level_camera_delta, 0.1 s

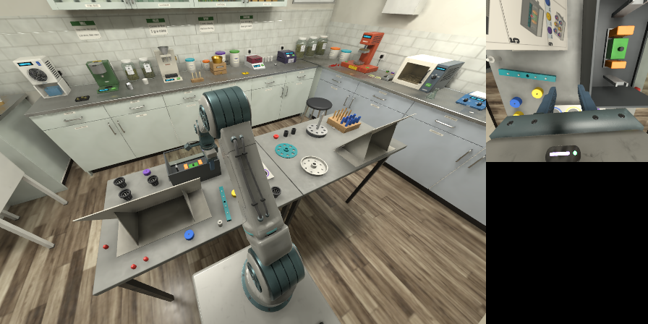R -169 604 585, -3 100 -2, -50 0 87, 42. Base. Camera 1622, 0 71 71, 100 0 0

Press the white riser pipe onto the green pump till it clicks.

R530506457494498509500 B500500500
